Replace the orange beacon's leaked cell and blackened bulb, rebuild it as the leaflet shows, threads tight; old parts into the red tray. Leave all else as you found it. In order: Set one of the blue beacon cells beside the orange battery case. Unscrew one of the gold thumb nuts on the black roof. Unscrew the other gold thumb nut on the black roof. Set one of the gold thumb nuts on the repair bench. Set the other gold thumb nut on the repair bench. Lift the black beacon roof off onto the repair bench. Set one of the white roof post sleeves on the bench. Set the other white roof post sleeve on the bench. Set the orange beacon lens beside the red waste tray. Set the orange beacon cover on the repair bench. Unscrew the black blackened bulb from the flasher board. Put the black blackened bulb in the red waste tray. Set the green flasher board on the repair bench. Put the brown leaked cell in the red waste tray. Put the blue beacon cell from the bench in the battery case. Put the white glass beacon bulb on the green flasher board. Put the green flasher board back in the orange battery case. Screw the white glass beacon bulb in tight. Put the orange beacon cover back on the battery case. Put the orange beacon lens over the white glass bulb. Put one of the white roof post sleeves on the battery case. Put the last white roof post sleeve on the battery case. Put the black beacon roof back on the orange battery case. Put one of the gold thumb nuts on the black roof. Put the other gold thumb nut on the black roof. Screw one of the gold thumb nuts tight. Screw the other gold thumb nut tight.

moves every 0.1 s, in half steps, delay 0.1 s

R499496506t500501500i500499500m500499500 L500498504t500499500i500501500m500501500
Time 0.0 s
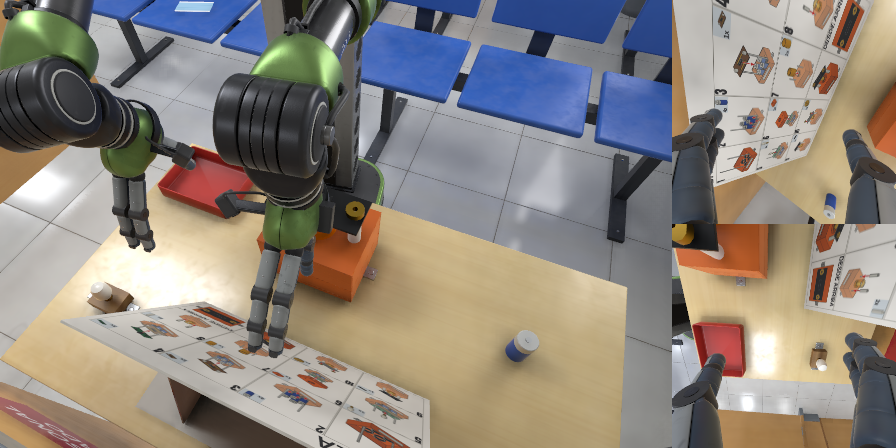C555 R437616339500600500476500403126t500425646i512574647m488574647e425533404 L486613299488588454521548585126t500575645i512426647m488426647e509551394

R501500494494502499500t500509500i500491500m500491500 L512504508500508496500t500491500i500509500m500509500
R502504474483504498500t500512500i500488500m500488500 L532512516502522487500t500488500i500512500m500512500
R503506472477514497500t500511500i500489500m500489500 L551520523505534480500t500489500i500511500m500511500
R501504489475526496500t500510499i500490499m500490499 L559524530506542479500t500489500i500511500m500511500
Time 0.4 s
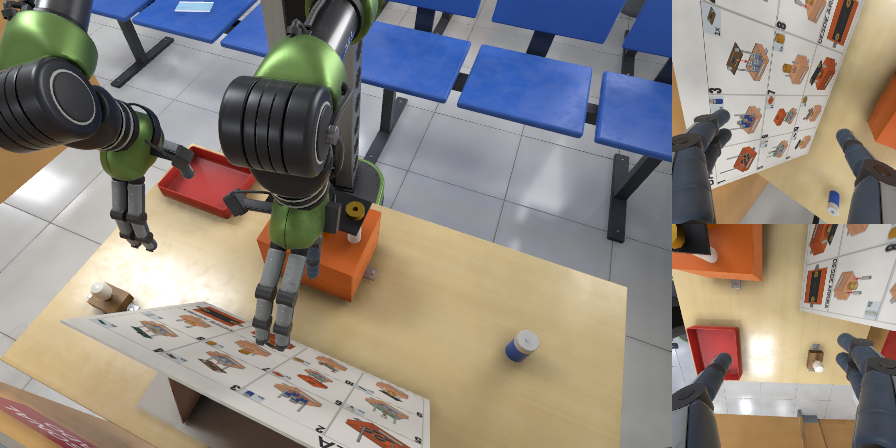C555 R438617335501600492472492404107t500437646i512561647m488561647e425534405 L491616301489589456534545583108t500563646i512438647m488438647e510552395

R501502512479536494500t500511500i500489500m500489500 L559524530506542479500t500489500i500511500m500511500
R498498526481542493500t500511500i500489500m500489500 L559524530505542478500t500489500i500511500m500511500
R498494535493558492500t500512500i500488500m500488500 L572530534506552474500t500489500i500511500m500511500
R496494543509580491500t500511500i500489500m500489500 L593540542509568469500t500489500i500511500m500511500
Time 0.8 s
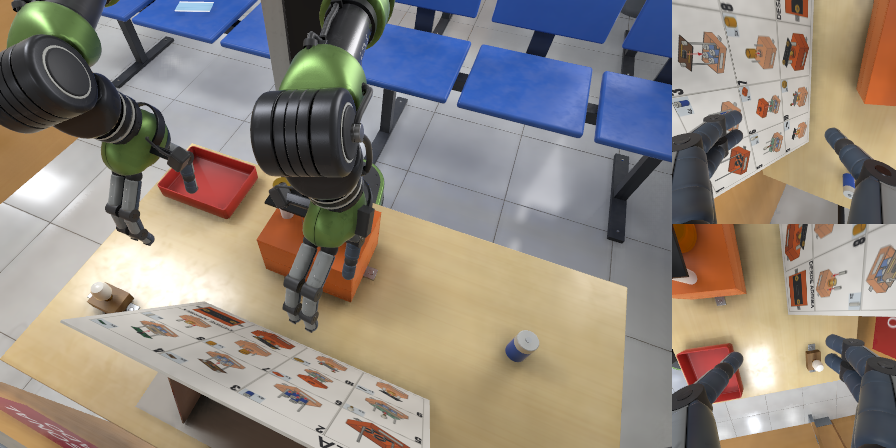C555 R438617338501599483448486416080t500451646i512548647m488548647e422549418 L501620306489592462560536571082t500550646i512451647m488451647e513555399

R497494550519602489500t500511500i500489500m500489500 L613550551511584465500t500489500i500511500m500511500
R499494555520614488500t500511500i500488500m500488500 L625556554512592463500t500489500i500512500m500512500
R499494560515620488500t500512500i500488500m500488500 L626556557514594464500t500489500i500511500m500511500
R499494564510622489500t500512500i500488500m500488500 L624554556514592469500t500489498i500509499m500509499
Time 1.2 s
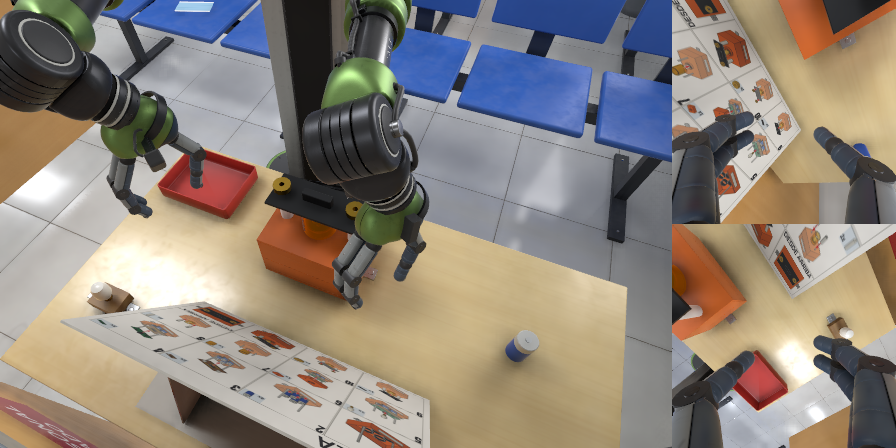C555 R437616345499600492411496455057t500462646i512536647m488536647e419558428 L518629313491596473590520539059t500539646i512463647m488463647e518562407

R498494566507622490500t500506499i500496499m500496499 L609546551512582472500t500497500i500503500m500503500
R498494566504624493500t500520495i500485497m500485497 L588536542508566479500t500489498i500509499m500509499
R497494563504624493500t500507498i500495499m500495499 L559524530505546485500t500501500i500501500m500501500
R498494562503624495500t500518495i500485497m500485497 L532514516t500501500
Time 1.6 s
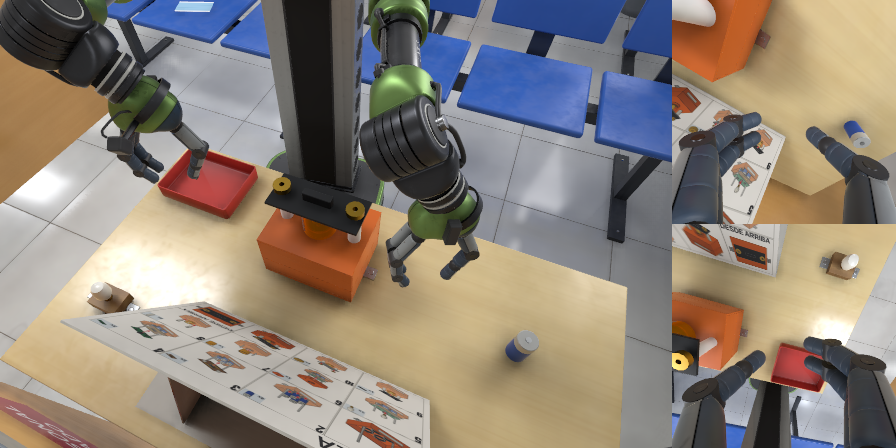C555 R437616357499600497405500530029t500478643i512524645m488524645e418569448 L535636321494598482600506499043t500530645i512470646m488470646e523566416

R499494560504624496500t500493502i500504501m500504501 Li500497500m500497500
R499496560504624496500 L504500502
R500496558504616497500
R501494552501604498500 L499498502500500500500
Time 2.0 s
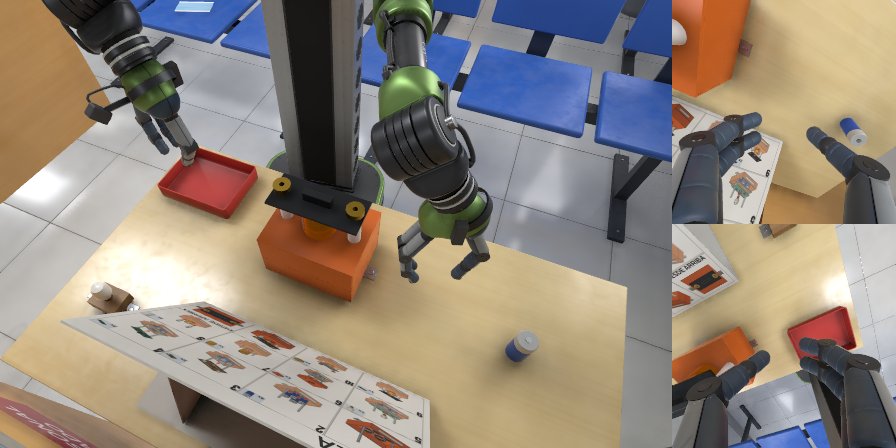C555 R437615365500600500439500579037t500473645i512527646m488527646e418573464 L536636321494598483600505497049t500534645i512468646m488468646e523567417

R501494538500576500500t500498501
R500496522500546500500
R499498511500520500500
L499498502
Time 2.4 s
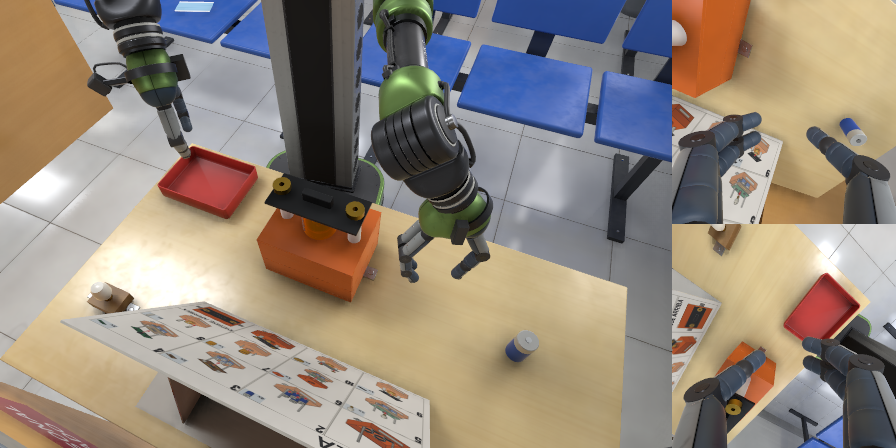C555 R437614369500600500468500595040t500471646i512528646m488528646e419574470 L536636321494598483600505497049t500534645i512467646m488467646e523567417

hold
hold
hold
hold
R500498504 L498496504
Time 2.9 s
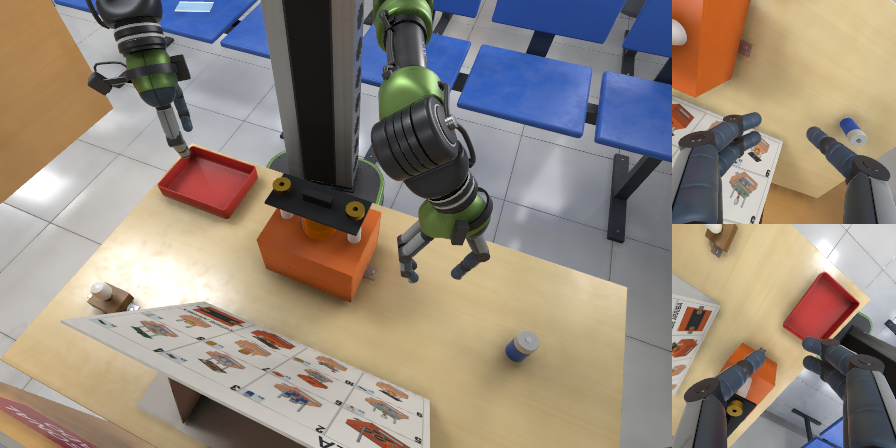C555 R437614370500600500469500595040t500471646i512528646m488528646e419575471 L536636321494598483600505497049t500534645i512467646m488467646e523567417

R499498506 L498496504
L498496504
hold
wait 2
B500504500
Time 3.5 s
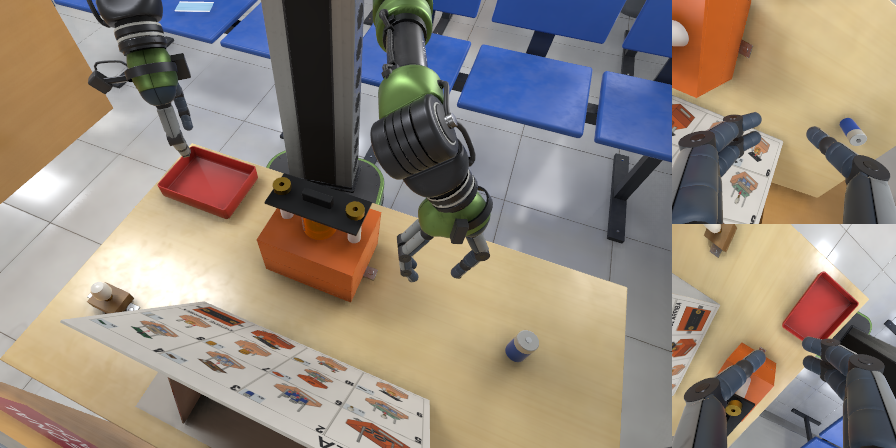C555 R437614370500600500469500595040t500471646i512528646m488528646e419575471 L536636321494598483600505497049t500534645i512467646m488467646e523567417

B501514499
B503527497
B504539496
B505549496
